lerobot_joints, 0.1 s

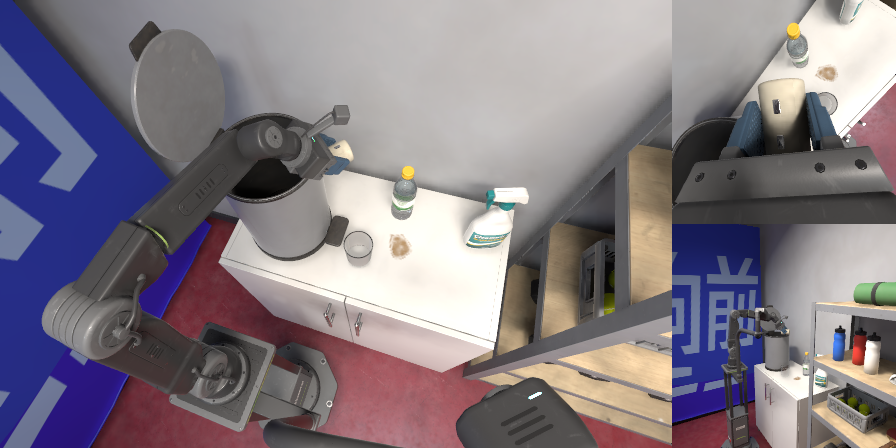R joints 5 0 104 -30 43 -125, 445 -142 405, 54 -39 -75, -67 -74 -9, 45. Camera 43 -334 973, 41 21 -89, 32 -94 -8
{"j1.pos": 4.8, "j2.pos": 0.0, "j3.pos": 104.1, "j4.pos": -30.0, "j5.pos": 42.8, "j6.pos": -124.7, "grip.pos": 48}

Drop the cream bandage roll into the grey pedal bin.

{"j1.pos": -2.1, "j2.pos": -1.9, "j3.pos": 104.6, "j4.pos": -28.5, "j5.pos": 43.6, "j6.pos": -126.3, "grip.pos": 41}
